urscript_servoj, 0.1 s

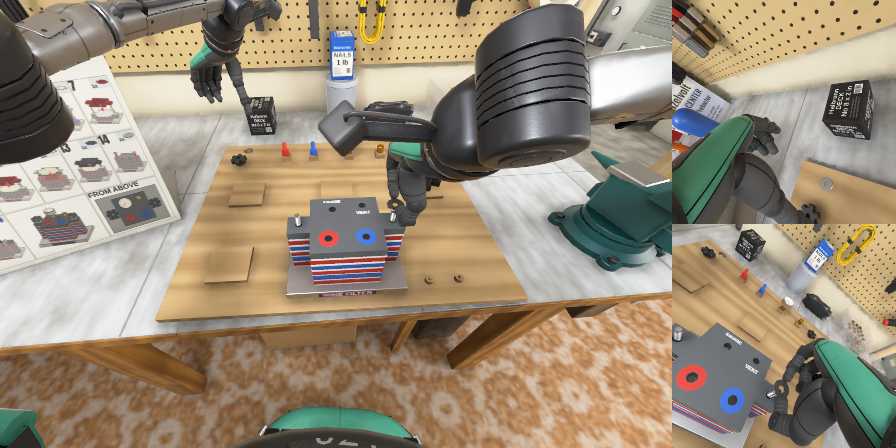R joints 127 48 -104 138 -107 77 -92, 376 -67 142, 3 0 -100, 99 11 3, 9, tips 17 29 107, 19 62 108, 6 43 67, -10 41 60, -22 40 54. L joints 108 21 -107 45 70 -81 77, 703 278 141, 2 3 -100, -62 -78 -4, 96, tips 15 17 120, 18 -110 122, 4 -79 118, -12 -87 119, -27 -97 105. Torso joints 291. Base. Head 3 44. Camera 115 4 394, 66 4 -75, 5 -100 0
servoj([2.2118, 0.8291, -1.8138, 2.4156, -1.8672, 1.3465, -1.6112]) # right
rq_move(231) # right
set_thumb([0.017, 0.029, 0.107]) # right
set_index([0.019, 0.062, 0.108]) # right
set_middle([0.006, 0.043, 0.067]) # right
set_ring([-0.010, 0.041, 0.060]) # right
set_little([-0.022, 0.040, 0.054]) # right
servoj([1.8893, 0.3614, -1.8746, 0.7868, 1.2173, -1.4108, 1.3434]) # left
rq_move(0) # left
set_thumb([0.015, 0.017, 0.120]) # left
set_index([0.018, -0.110, 0.122]) # left
set_middle([0.004, -0.079, 0.118]) # left
set_ring([-0.012, -0.087, 0.119]) # left
set_little([-0.027, -0.097, 0.105]) # left
set_torso([0.291])
set_base([0.000, 0.000, 0.0000])
set_head([0.0540, 0.7663])

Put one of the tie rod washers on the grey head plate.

rq_move(237) # right
set_thumb([0.017, 0.030, 0.106]) # right
set_index([0.019, 0.059, 0.106]) # right
set_middle([0.006, 0.044, 0.067]) # right
set_ring([-0.010, 0.042, 0.059]) # right
set_little([-0.021, 0.041, 0.054]) # right
rq_move(62) # left
set_thumb([0.015, 0.013, 0.123]) # left
set_index([0.015, -0.106, 0.123]) # left
set_middle([0.006, -0.044, 0.077]) # left
set_ring([-0.010, -0.040, 0.070]) # left
set_little([-0.021, -0.038, 0.069]) # left
set_base([0.000, 0.000, -0.0003])
set_head([0.0535, 0.7638])
